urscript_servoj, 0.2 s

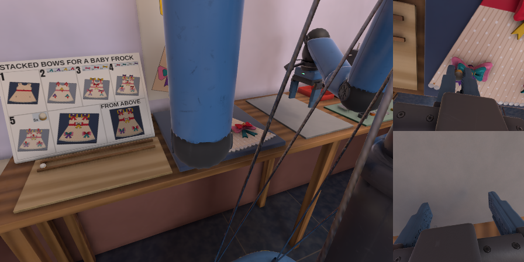R joints 26 0 112 0 -112 66, 391 -368 69, 0 0 -100, -100 3 0, 94. L joints -17 -5 119 0 -113 15, 375 125 75, 0 0 -100, -4 -100 0, 14. Torso joints 747. Base. Camera -182 334 389, 80 -33 -50, -39 -92 -1
servoj([0.4517, 0.0017, 1.9478, -0.0045, -1.9495, 1.1489]) # right
rq_move(0) # right
servoj([-0.2936, -0.0953, 2.0698, 0.0038, -1.9773, 0.2592]) # left
rq_move(217) # left
set_torso([0.747])
set_base([0.000, 0.000, 0.0000])

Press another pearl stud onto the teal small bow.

servoj([-0.2998, -0.0939, 2.0653, 0.0082, -1.9735, 0.2668]) # left
rq_move(255) # left
set_base([0.000, 0.000, -0.0002])
